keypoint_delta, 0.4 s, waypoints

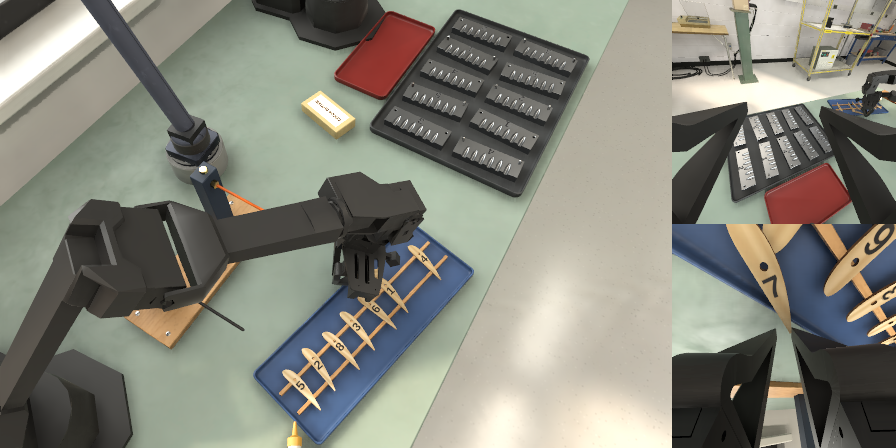R -2 691 308, -41 91 -7, -1 -8 -100, 13. L 199 380 880, 51 31 -80, -83 -6 -55, 66. Camera 714, 0 87 50, 100 0 0

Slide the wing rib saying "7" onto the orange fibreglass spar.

R500501504502500500501500500 L500500500500500500500500499
